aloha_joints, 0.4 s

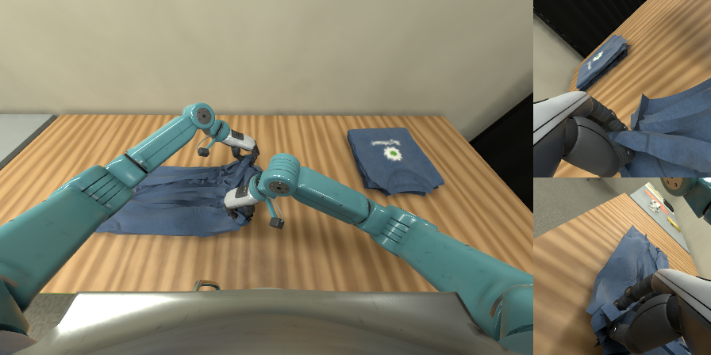R joints 44 13 -64 109 47 -75 -6, 340 70 94, -1 -2 -100, 16 99 -2, 0, tips 17 42 123, 26 57 125, 4 56 124. L joints 59 22 -55 71 80 -67 -48, 539 71 96, 0 -4 -100, -17 98 -4, 0, tips 16 -43 121, 21 -59 124, 4 -59 124. Torso joints 340. Base. Head 0 55. Camera 129 0 585, 57 0 -82, 0 -100 0
[1.037, 0.383, -0.959, 1.236, 1.402, -1.172, -0.837, 0.00, 0.016, -0.043, 0.121, 0.021, -0.059, 0.124, 0.004, -0.059, 0.124, 0.762, 0.230, -1.111, 1.909, 0.816, -1.316, -0.109, 0.00, 0.017, 0.042, 0.123, 0.026, 0.057, 0.125, 0.004, 0.056, 0.124, 0.340, 0.000, 0.000, 0.000, 0.001, 0.961]

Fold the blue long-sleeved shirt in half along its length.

[1.038, 0.460, -0.905, 1.351, 1.424, -1.186, -0.754, 0.00, 0.018, -0.066, 0.110, 0.020, -0.041, 0.117, 0.004, -0.051, 0.121, 0.830, 0.144, -1.102, 1.925, 0.798, -1.437, 0.008, 0.00, 0.019, 0.068, 0.110, 0.020, 0.039, 0.116, 0.005, 0.049, 0.120, 0.340, 0.000, 0.000, 0.000, -0.001, 0.961]
